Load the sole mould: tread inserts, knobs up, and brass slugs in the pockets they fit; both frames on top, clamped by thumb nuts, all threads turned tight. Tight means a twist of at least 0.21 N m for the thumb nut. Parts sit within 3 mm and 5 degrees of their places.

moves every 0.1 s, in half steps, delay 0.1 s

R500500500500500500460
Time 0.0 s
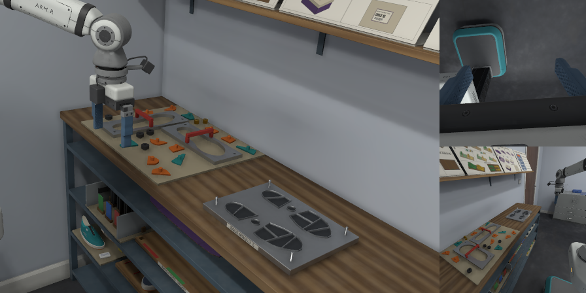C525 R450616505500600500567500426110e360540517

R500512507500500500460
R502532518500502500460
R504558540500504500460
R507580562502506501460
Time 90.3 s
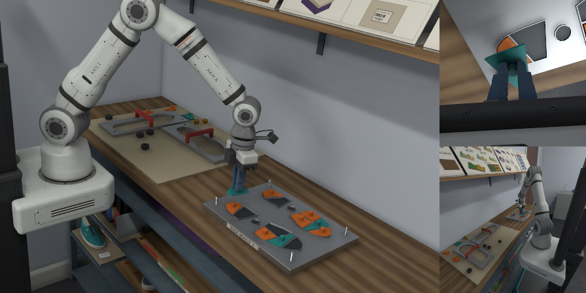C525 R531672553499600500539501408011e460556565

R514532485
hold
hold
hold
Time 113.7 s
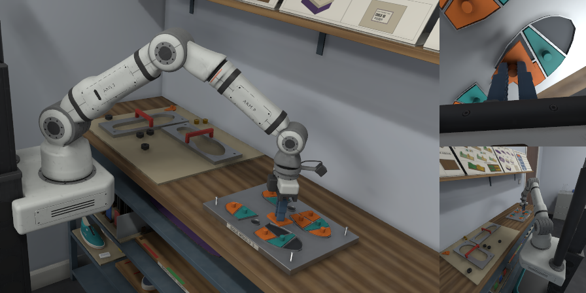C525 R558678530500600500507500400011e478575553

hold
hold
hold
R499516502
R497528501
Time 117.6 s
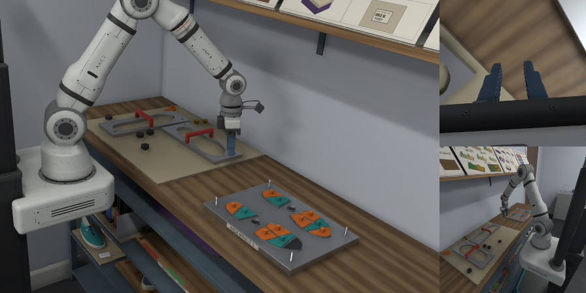C525 R524669613508600500508499400028e451551590

R451500628500500496500
R450500629500500496500
R450500629501500494500
R450500629
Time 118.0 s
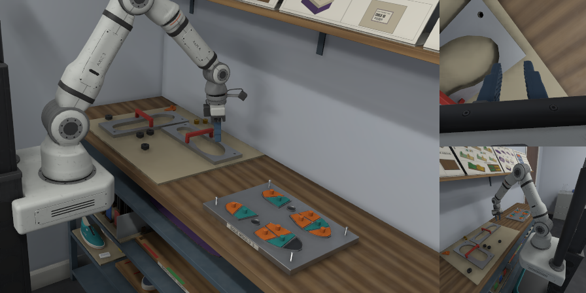C525 R514668639511599500507499400028e446551601

R451500628502498497500
R451500628502500497500
R450500629502500497500
R452500630502500497500
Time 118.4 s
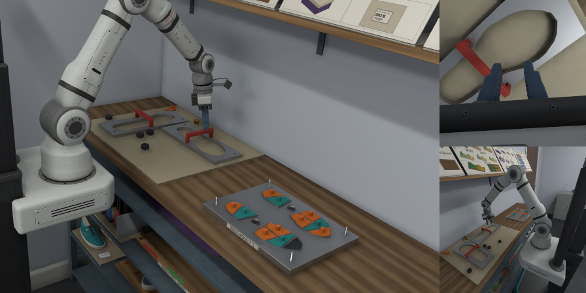C525 R503668665514599501508500400028e442553612

R452500630
R451498628501500498500
R451500628499498497500
R451500628
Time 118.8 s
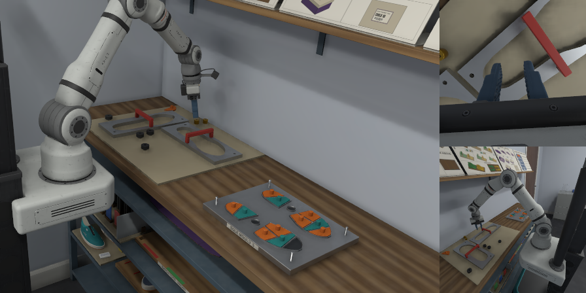C525 R492668691516599501508500400028e439559626

R450500629
R450500629
R450500629
R451502628
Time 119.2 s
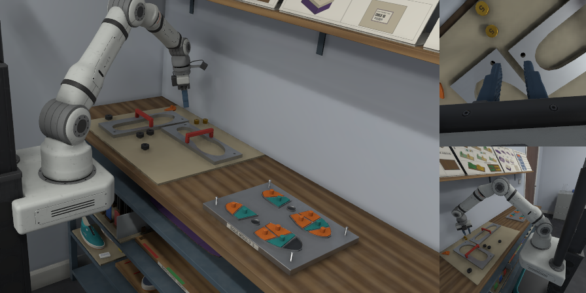C525 R480668720517599501508499400028e435573645

R451506628
R452514626
R455530618
R461546605
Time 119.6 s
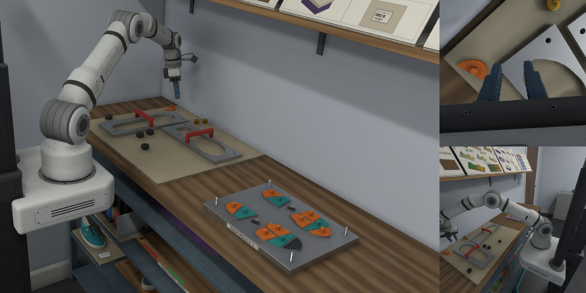C525 R471670742517599500508499400028e433587657

R473554573
R487554539
R496532514
R500512504
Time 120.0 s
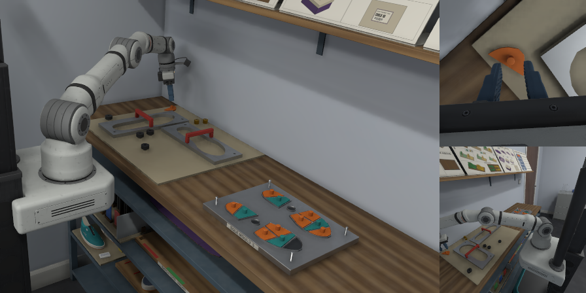C525 R465680758517599500508499400028e431610668

hold
hold
hold
hold
R503516499
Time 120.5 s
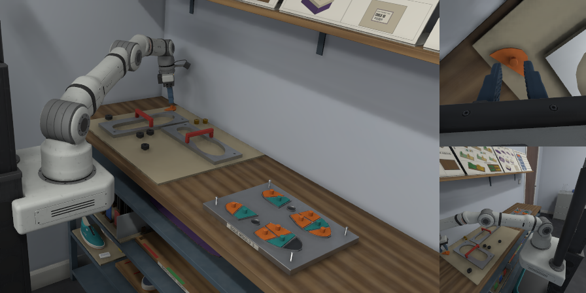C525 R465681758517599501508500400028e431612668

R506530499
R506536499
R503528499
R498516499
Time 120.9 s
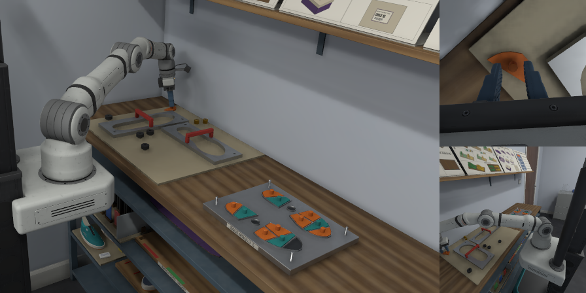C525 R466686758517599501508500400028e431614669

R498506499
hold
R500498500501500498472
hold
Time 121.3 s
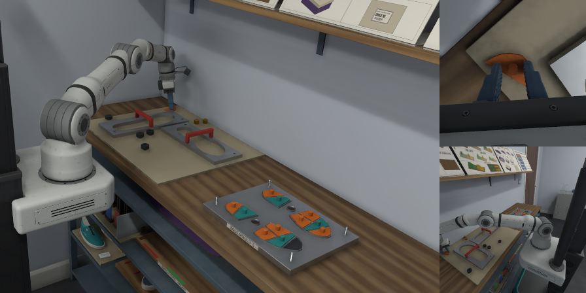C525 R465688758517599501508500400028e431614669

hold
hold
hold
hold
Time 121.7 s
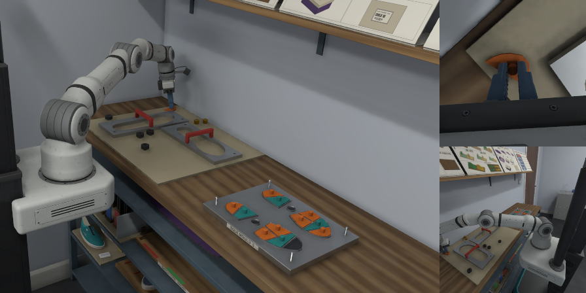C525 R465688758518598502508500400012e431614669

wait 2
R500476500
R501450494
R511424471
R521418443
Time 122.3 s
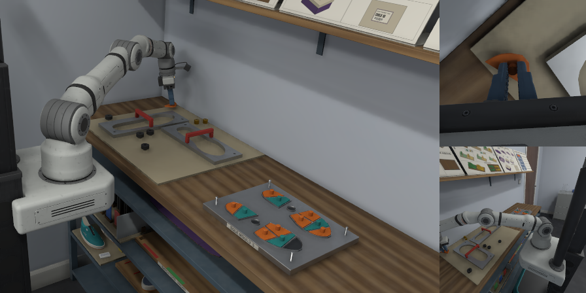C525 R466682757518598502508500400011e431611668

R535428413499502502500
R542450392
R546474380
R547486376500502500500
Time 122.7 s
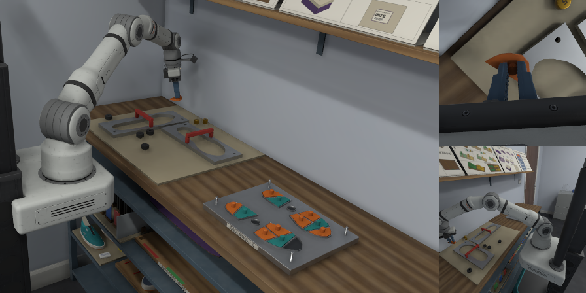C525 R473669740517598502508500400011e433587657

R548494374
R548496374
R549498375
R547500376
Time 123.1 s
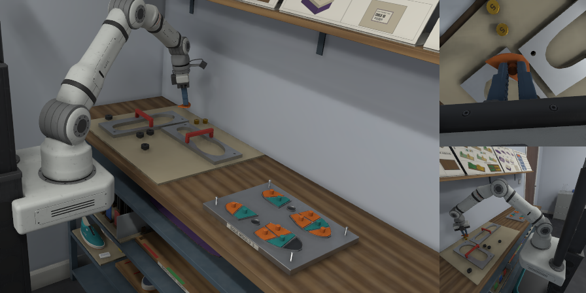C525 R484668715517598502507501400011e436570641

R547500376498502499500
R547500376
R549498375
R549498375499502502500
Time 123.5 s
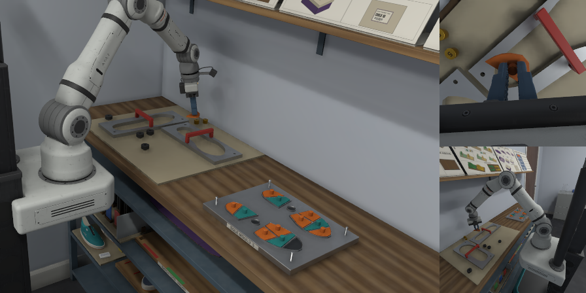C525 R494668690518598502506501400011e439560627

R548500377
R548500377
R548500377498502499500
R548498377
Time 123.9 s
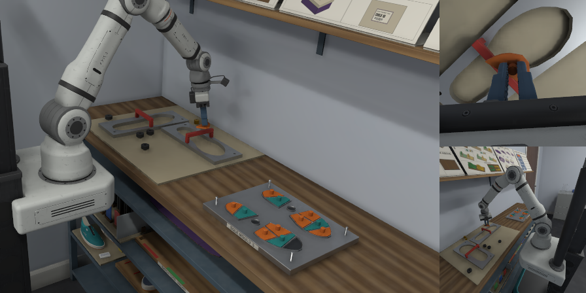C525 R504668665517599501505501400011e442554614

R548498377
R548498377
R548500377500502500500
R547500376
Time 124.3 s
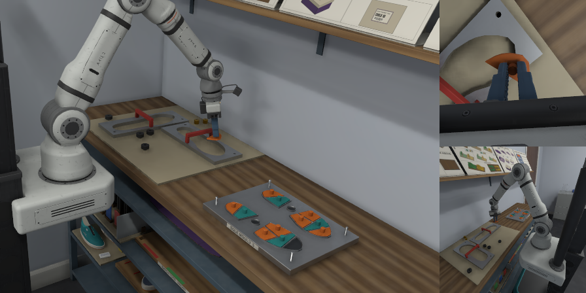C525 R515668640517599501505500400011e445550602

R549500375498502499500
R549500375
R548500377498502499500
R548500377
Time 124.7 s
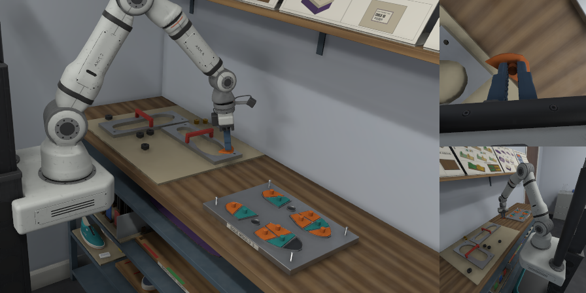C525 R525668615517599501504500400011e448550592

R548500377
R548500377500502500500
R548498377
R549500375
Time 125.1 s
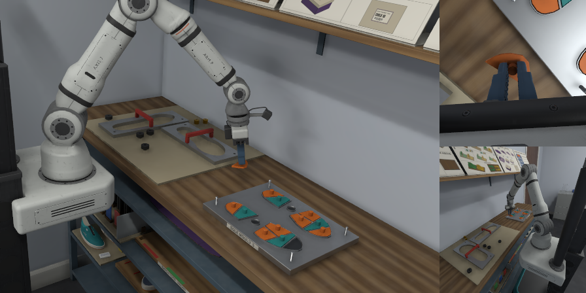C525 R535668590517599501502501400011e453551582

R549500375498502499500
R549500375
R550500378
R548500377
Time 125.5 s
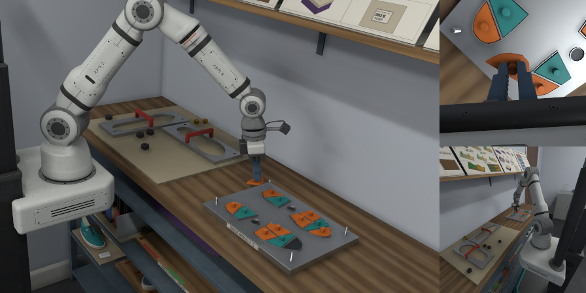C525 R546668565517599501502501400011e460555571

R548500377498502499500
R548500377
R548504377
R550510378
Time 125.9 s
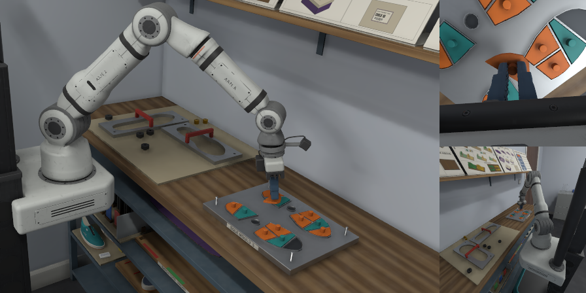C525 R556668540517598501501500400011e467562560

R547522383500502500500
R541534396
R529544426
R516542458
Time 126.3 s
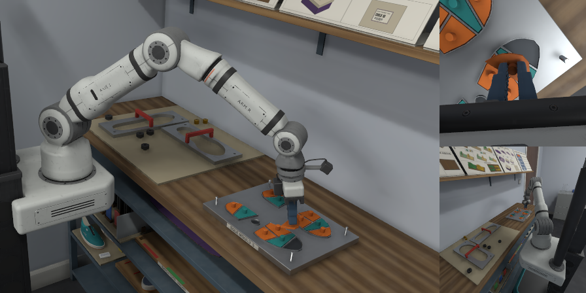C525 R565674518517599501500501400011e476574548

R507526485
R501510498
hold
hold
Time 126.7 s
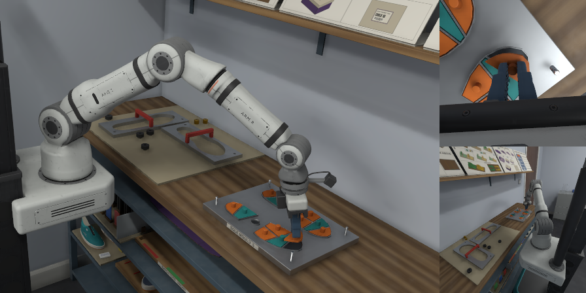C525 R567679515517599500500500400011e479579544

hold
R501514498
R503526499
R503530499
R502522501
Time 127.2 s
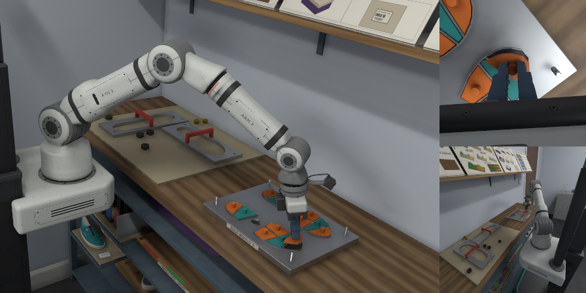C525 R567681515517599500500500400011e480580544

R500518500
R500516500
hold
hold
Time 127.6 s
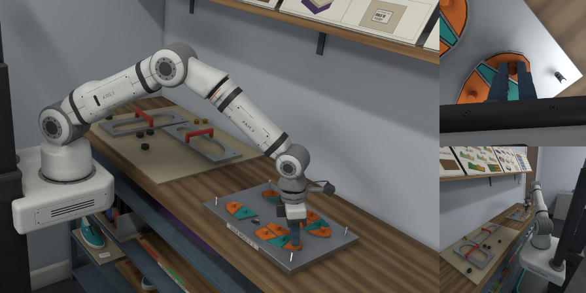C525 R567685515517599500500500400011e481582544

R500502500500500500510
R500502500500500500509
hold
hold
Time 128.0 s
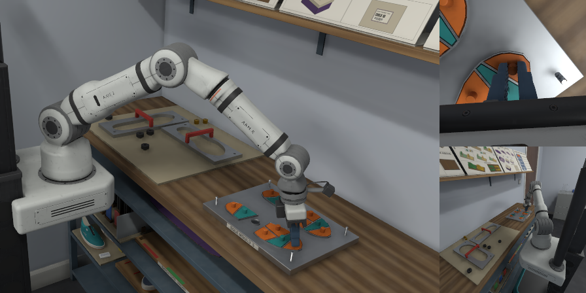C525 R567685515517598500500500400016e481582544

hold
hold
R499476502
R497452508500500500516
R490430531500496500500
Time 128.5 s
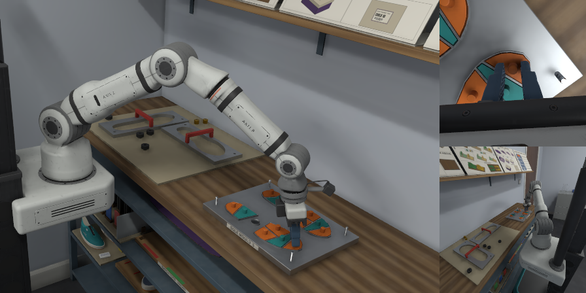C525 R567683515517598500500500400020e481582544

R478430562500492500500
R471442592500488500500
R461460612499486502500
R460480621500484504500
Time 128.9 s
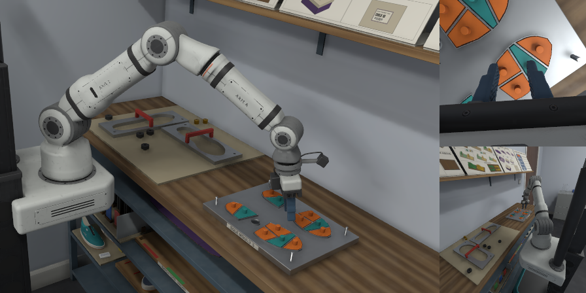C525 R562670529518598501506500400036e474571551

R458490625500482504500
R458498625500482504500
R458498625501482503500
R460500626501482506500
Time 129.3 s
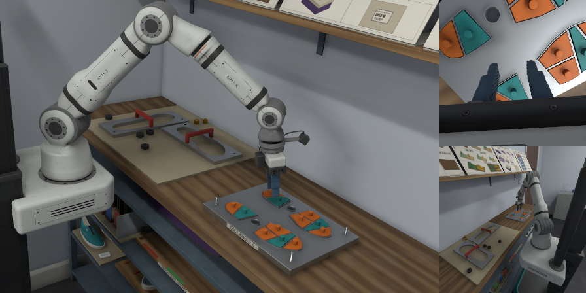C525 R553669554515599502518499402036e467562563

R460500626501482506500
R458500625499482506500
R459498623500482504500
R459498623500482504500
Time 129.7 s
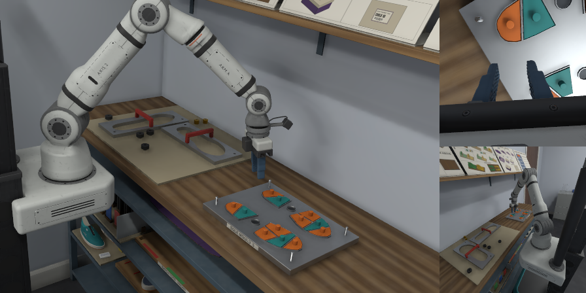C525 R544669579511599503530499405036e462557574

R459500623500482507500
R458500625499482506500
R460500626499482506500
R460500626500484504500
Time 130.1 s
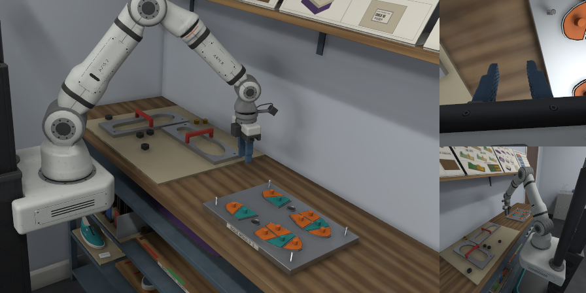C525 R536669604508600503542499409036e459555585

R460500626500484504500
R458500625500482504500
R458500625499482506500
R459500623499482506500
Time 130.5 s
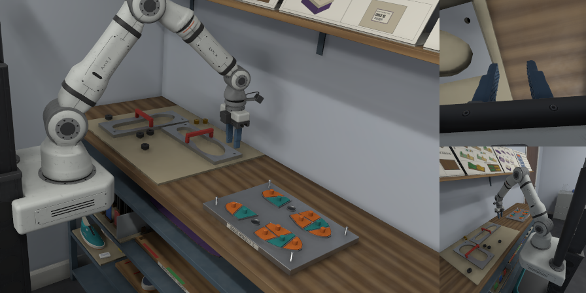C525 R526669629504600502553500415036e456555596

R461500624498482503500
R460500626499482502500
R458500625501482503500
R458498625501482503500
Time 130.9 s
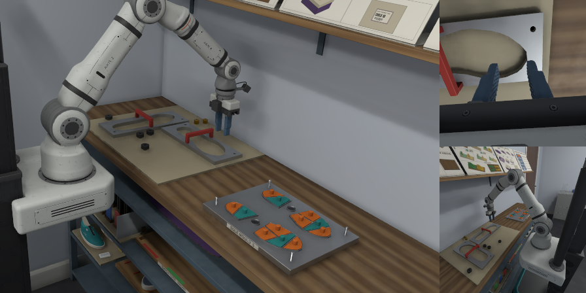C525 R518669654502600500563499422036e454558608

R459500623499482502500
R460500626499482502500
R460500626501484503500
R461500624502484501500
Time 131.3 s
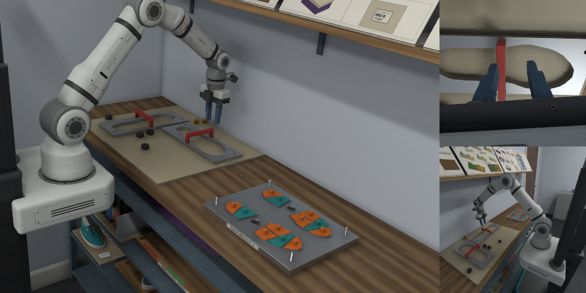C525 R509669679500600499572499431036e452563620

R459502623502482501500
R458508625500482500500
R459516623500482500500
R463532613503484499500
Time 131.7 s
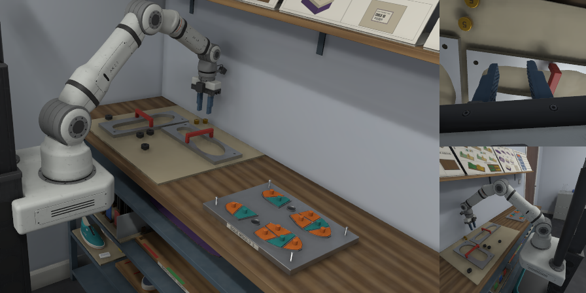C525 R500670704500600499580499440036e450571634

R468546598503484499500
R479554564
R491550534500494500500
R498530511
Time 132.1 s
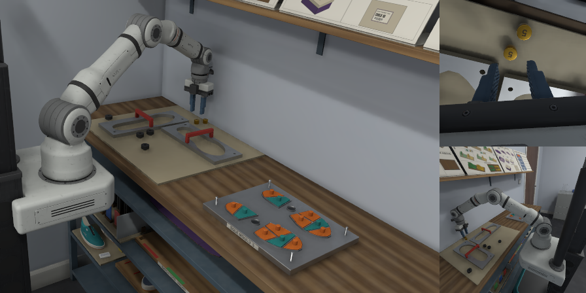C525 R494679721500600499585499447036e449584647

hold
hold
hold
hold
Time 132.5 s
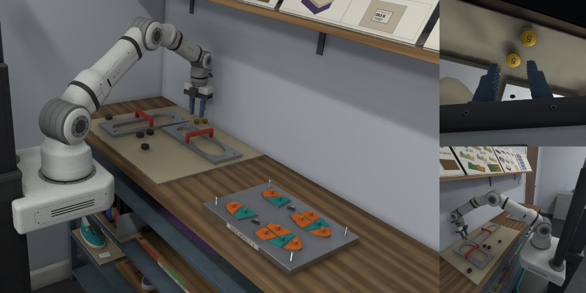C525 R494681722500600500585500448036e450587648

hold
R502516501
R502532504
R502538504
R502530501
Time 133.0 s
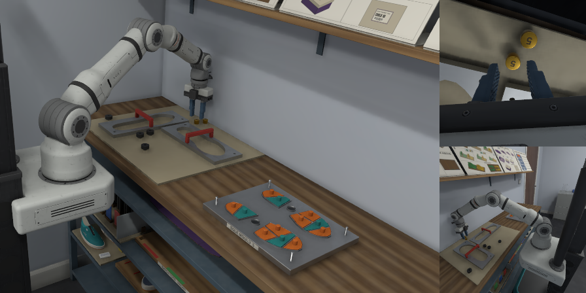C525 R494684722500600500585500448036e450589649

R500516500
hold
hold
R498500499502500501464
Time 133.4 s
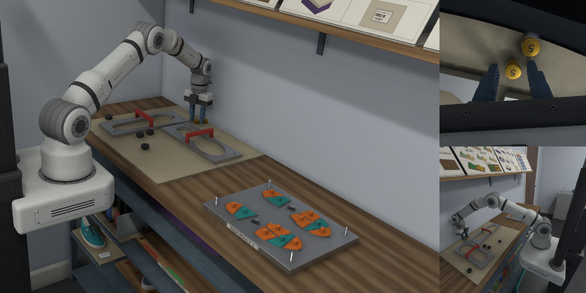C525 R494689723500600500585500448036e451591650

hold
R501500498500500500500
hold
hold
